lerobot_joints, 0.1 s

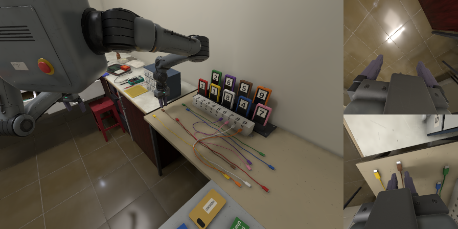R joints 64 46 -98 99 -65 -22 91, 402 -249 58, 0 0 -100, 74 -67 0, 22. L joints -31 -2 8 129 14 -99 -22, 247 305 85, 0 0 -100, 0 -100 0, 94. Torso joints 486. Base. Camera -455 -503 672, 76 18 -62, 19 -98 -5
{"right_j1.pos": 63.9, "right_j2.pos": 46.4, "right_j3.pos": -98.4, "right_j4.pos": 99.0, "right_j5.pos": -65.1, "right_j6.pos": -21.9, "right_j7.pos": 91.3, "right_grip.pos": 23, "left_j1.pos": -30.8, "left_j2.pos": -2.1, "left_j3.pos": 7.7, "left_j4.pos": 129.0, "left_j5.pos": 14.4, "left_j6.pos": -98.5, "left_j7.pos": -21.9, "left_grip.pos": 100, "t1.pos": 486.3, "forward.pos": 0.0, "left.pos": 0.0, "turn_left.pos": 0.0}

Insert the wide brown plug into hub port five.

{"right_j1.pos": 63.8, "right_j2.pos": 46.2, "right_j3.pos": -98.4, "right_j4.pos": 98.8, "right_j5.pos": -65.0, "right_j6.pos": -21.9, "right_j7.pos": 91.0, "right_grip.pos": 23, "left_j1.pos": -30.8, "left_j2.pos": -2.1, "left_j3.pos": 7.7, "left_j4.pos": 129.0, "left_j5.pos": 14.4, "left_j6.pos": -98.5, "left_j7.pos": -22.0, "left_grip.pos": 100, "t1.pos": 486.3, "forward.pos": 0.2, "left.pos": -0.1, "turn_left.pos": 0.0}
